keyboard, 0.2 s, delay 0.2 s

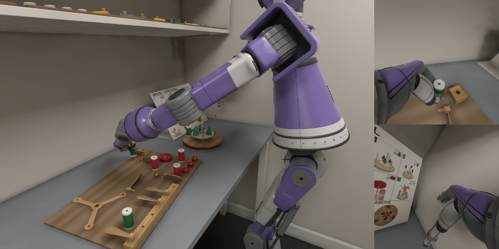R 184 329 1429, -5 91 42, -12 -42 90, 96, tips 15 -12 123, 21 106 124, 4 106 125, -13 107 122. L -277 436 926, 27 83 49, 87 0 -48, 12, tips 15 -27 125, 15 -64 126, 6 -44 68, -10 -41 59. Base. Camera 501, -1 33 94, 100 4 0

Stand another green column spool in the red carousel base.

L> d30 r22 w11 e1 x12 middle 0 0 -1
